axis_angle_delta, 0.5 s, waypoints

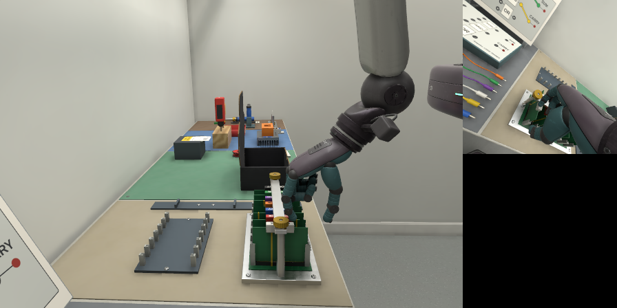R 376 106 123, 0 0 -100, 100 4 0, 28, tips 15 17 124, 16 75 125, 6 43 74, -10 41 66, -21 39 59. Base. Camera 410 644 385, 18 -95 -27, -98 -17 -3

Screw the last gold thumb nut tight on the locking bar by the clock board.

position: 0.6 0.5 -0.1; rotation: -0.50 0.35 0.80 0.1; gripper: 2.8; thumb: 0.0 0.0 0.0; index: 0.0 0.1 0.0; middle: 0.0 0.0 0.0; little: 0.0 0.0 0.0
base: 0.0 0.0 0.0
